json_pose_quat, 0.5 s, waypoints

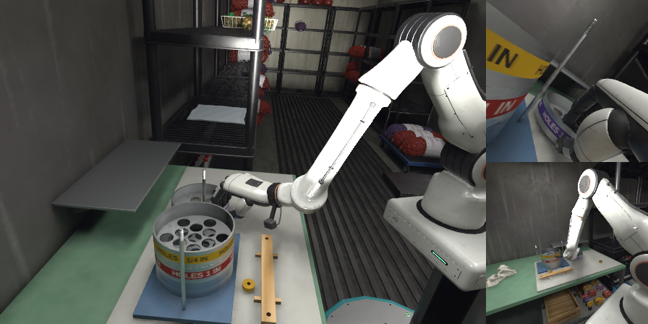R 682 -193 46, 35 -37 -86, 60 -62 51, 1, tips 22 56 176, 29 80 178, 6 76 177, -18 82 173, -39 91 155. Base. Camera 817 531 571, -23 -87 -43, -97 23 6
{"arm": {"position": [0.682, -0.193, 0.046], "rotation": [0.245, 0.895, 0.361, 0.095], "gripper": 0.001, "thumb": [0.022, 0.056, 0.176], "index": [0.029, 0.080, 0.178], "middle": [0.006, 0.076, 0.177], "ring": [-0.018, 0.082, 0.173], "little": [-0.039, 0.091, 0.155]}, "base": [0.000, 0.000, 0.000]}

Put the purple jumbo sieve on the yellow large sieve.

{"arm": {"position": [0.683, -0.193, 0.087], "rotation": [0.247, 0.895, 0.360, 0.097], "thumb": [0.024, 0.079, 0.168], "index": [0.029, 0.067, 0.173], "middle": [0.007, 0.071, 0.175], "ring": [-0.018, 0.078, 0.172], "little": [-0.039, 0.090, 0.155]}}
